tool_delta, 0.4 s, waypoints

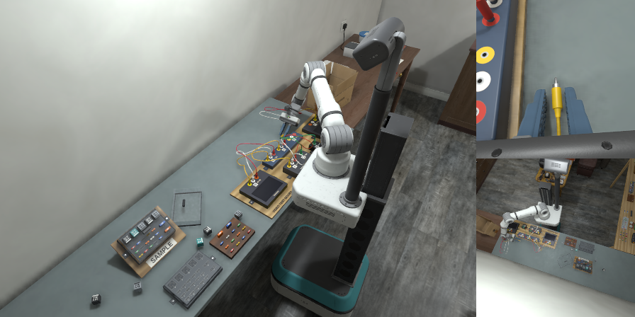R 220 1264 1562, -43 70 -57, -79 0 61, 20. Base. Camera 1279, -3 68 73, 100 4 0

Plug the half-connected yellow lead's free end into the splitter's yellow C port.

R499500501500500500480 B500500500
